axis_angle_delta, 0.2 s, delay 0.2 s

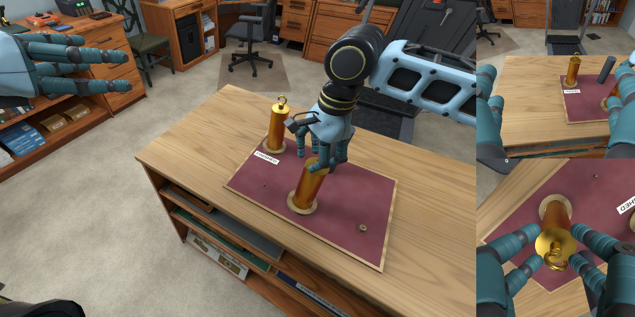R 474 -85 213, 1 0 -100, 87 50 0, 29, tips 19 -23 131, 19 22 131, -19 22 131, -19 -22 131. L 403 287 421, 83 -47 -29, -47 -88 7, 112, tips 19 66 131, 19 -66 131, -19 -66 131, -19 66 131. Camera 130 17 562, 66 13 -74, 20 -98 0

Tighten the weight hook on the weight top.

right position: -0.9 -1.6 0.0; rotation: 0.00 0.01 1.00 59.0; gripper: 2.9; index: 0.0 0.0 0.0; middle: 0.0 -0.1 0.0; ring: 0.0 0.0 0.0
left position: 0.0 0.0 0.0; rotation: 0.34 0.07 0.94 0.2
